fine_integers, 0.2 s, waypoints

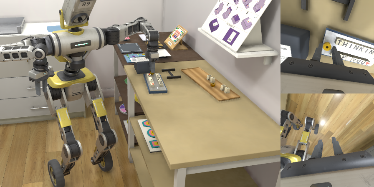R 270 -282 102, -12 -6 -99, 47 -88 0, 30. L 210 410 54, 0 0 -100, 93 -36 0, 30. Base. Camera 1723 -636 792, -76 48 -44, 53 85 1
27000,-28239,10245,30117,7594,-2011,2987,21014,40960,5392,-25871,-17803,54,2984,0,0,0

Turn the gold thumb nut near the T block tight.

26984,-28270,10297,30116,7589,-2001,2986,21040,40955,5328,-16177,-26913,-1,2984,-3,-3,-2
